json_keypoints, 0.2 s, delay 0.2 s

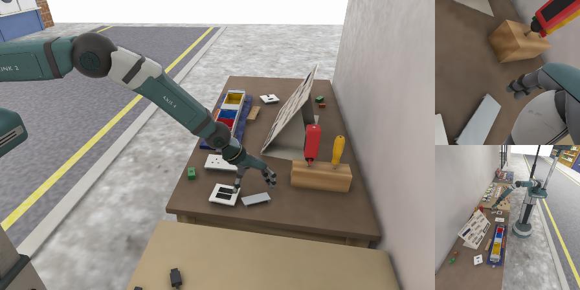R 312 -673 68, -10 -3 -99, 46 -89 -2, 96, tips 15 -12 123, 24 106 124, 6 107 125. Base. Camera -402 -731 688, 82 19 -54, 21 -98 -3
{"arm": {"points": [323.5, -669.5, 187.7, 285.2, -621.8, 69.3, 338.8, -724.7, 67.4], "thumb": [14.9, -12.3, 122.8], "index": [24.2, 105.8, 124.3], "middle": [6.0, 106.6, 125.1]}, "base": [0.0, 0.0, 0.000]}

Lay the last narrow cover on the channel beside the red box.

{"arm": {"points": [324.0, -680.7, 183.5, 285.9, -634.2, 64.5, 339.3, -737.2, 63.8], "thumb": [15.0, -12.6, 122.8], "index": [24.1, 106.2, 124.2], "middle": [6.0, 106.8, 125.1]}}
